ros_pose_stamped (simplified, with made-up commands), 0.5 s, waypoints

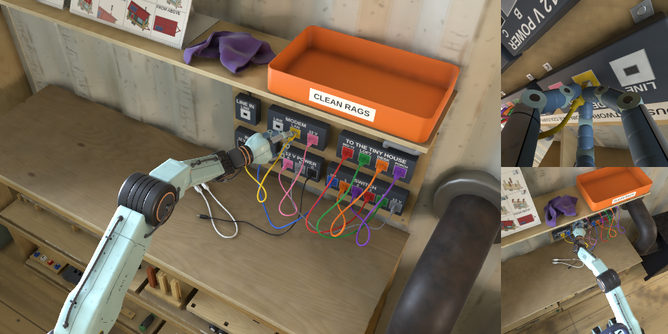R 835 -51 281, 92 -40 -6, 23 41 88, 5, tips 0 -13 147, 5 3 143, -10 8 146. Base. Camera -225 -570 1298, 61 38 -70, 52 -85 0
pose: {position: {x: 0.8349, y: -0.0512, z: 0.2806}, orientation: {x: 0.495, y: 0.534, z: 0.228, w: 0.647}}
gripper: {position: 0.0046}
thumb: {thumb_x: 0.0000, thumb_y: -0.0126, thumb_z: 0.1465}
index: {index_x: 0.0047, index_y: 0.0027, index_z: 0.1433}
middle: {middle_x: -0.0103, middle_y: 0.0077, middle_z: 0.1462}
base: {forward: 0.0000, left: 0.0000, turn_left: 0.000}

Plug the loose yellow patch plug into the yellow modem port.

pose: {position: {x: 0.8366, y: -0.0501, z: 0.2786}, orientation: {x: 0.491, y: 0.524, z: 0.222, w: 0.659}}
gripper: {position: 0.0000}
thumb: {thumb_x: 0.0000, thumb_y: 0.0005, thumb_z: 0.1395}
index: {index_x: -0.0054, index_y: -0.0033, index_z: 0.1372}
middle: {middle_x: 0.0049, middle_y: -0.0031, middle_z: 0.1362}
base: {forward: 0.0005, left: 0.0004, turn_left: 0.000}
